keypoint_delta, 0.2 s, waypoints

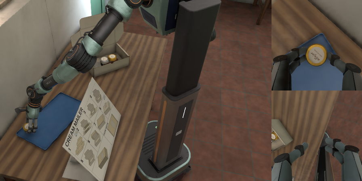R 224 951 1540, -13 99 -2, 98 13 11, 44, tips 0 -31 146, 12 30 146, -12 30 146. L -492 1110 849, -32 93 -17, -46 0 89, 49, tips 0 33 145, 12 -33 146, -12 -33 147. Base. Camera 1944, 3 70 72, 100 -5 0

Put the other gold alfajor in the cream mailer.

R500500500496499499505501500t500500500i500501500m500500500 L513499517511502497484500518t500487497i500510498m500510498 B500500500
